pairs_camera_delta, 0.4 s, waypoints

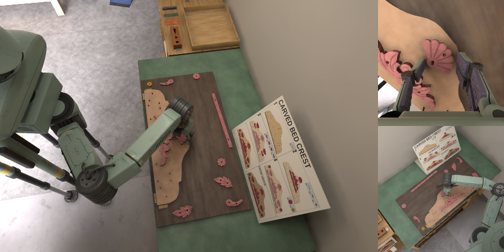R -34 46 1036, -3 44 90, 92 36 -15, 61. Base. Camera 1004, 3 -44 -90

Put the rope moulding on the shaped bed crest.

position x=+41 y=-17 z=-22 rotation rx=-0.7 ry=+10.0 rz=+20.1 | base forward=+0 left=+0 turn_left=+0.0
